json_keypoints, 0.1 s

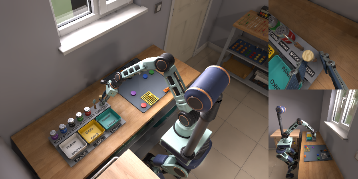R 623 198 81, 32 42 -85, 78 -63 -1, 40. Base. Camera -187 792 1364, 42 -50 -76, -74 -67 4
{"arm": {"points": [583.9, 147.5, 182.7, 599.4, 216.2, 81.1, 645.9, 178.9, 80.5]}, "base": [0.0, 0.0, 0.000]}

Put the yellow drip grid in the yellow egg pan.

{"arm": {"points": [580.6, 142.9, 192.2, 596.1, 211.6, 90.6, 642.7, 174.2, 90.0]}, "base": [-0.1, 0.0, 0.000]}
